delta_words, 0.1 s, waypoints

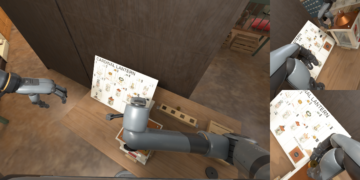R 0 533 269, -1 100 0, 13 0 99, 18, tips 17 28 124, 25 61 124, 6 63 125, -14 43 56. L -323 432 266, 0 100 -1, -87 -1 -48, 45, tips 17 -16 123, 26 -77 125, 6 -77 125, -13 -40 66. Base. Head 1 53. Camera 1600, 0 80 60, 100 0 0

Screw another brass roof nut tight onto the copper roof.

R right 1 up 7 near 1 ccw 33 open 4t499498500i500502499m500503500r500499500 L right 1 up 1 near 1 cw 1 open 1t500500500i501500500m500500500r500500500 B500500500
